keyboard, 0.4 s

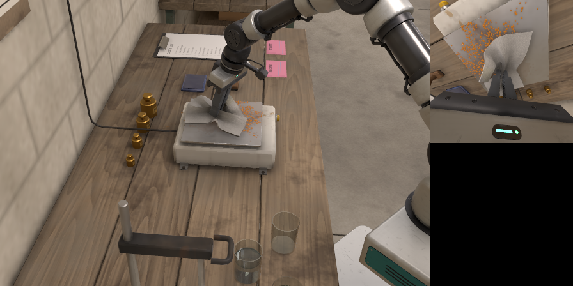R 3 768 1164, -24 95 17, -58 0 -82, 7. Camera 1716, 0 60 80, 100 0 0

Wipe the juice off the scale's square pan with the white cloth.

> w1 x2
